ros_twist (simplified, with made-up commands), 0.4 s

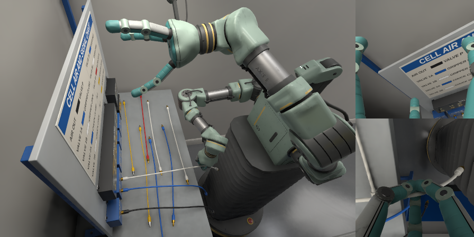R 358 7 895, 4 -9 -99, -84 54 -8, 0, tips 0 -4 147, 5 4 148, -5 4 149. L 655 42 1535, 98 0 -17, 0 -100 0, 142, tips 0 82 147, 71 -41 147, -71 -41 147. Base. Camera 639 403 1732, -19 -65 -74, -98 20 8

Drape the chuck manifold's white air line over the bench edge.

right_twist: {linear: {x: 0.001, y: 0.002, z: -0.008}, angular: {x: 0.03, y: 0.00, z: 0.02}}
right_gripper: {position: 0.045}
right_thumb: {thumb_x: 0.000, thumb_y: -0.047, thumb_z: 0.037}
right_index: {index_x: 0.040, index_y: 0.022, index_z: 0.057}
right_middle: {middle_x: -0.040, middle_y: 0.024, middle_z: 0.059}
left_twist: {linear: {x: 0.000, y: 0.000, z: 0.000}, angular: {x: 0.00, y: 0.00, z: 0.00}}
left_gripper: {position: 0.142}
left_thumb: {thumb_x: 0.000, thumb_y: 0.000, thumb_z: 0.000}
left_index: {index_x: 0.000, index_y: 0.000, index_z: 0.000}
left_middle: {middle_x: 0.000, middle_y: 0.000, middle_z: 0.000}
cmd_vel: {linear: {x: 0.000, y: 0.000}, angular: {z: 0.000}}
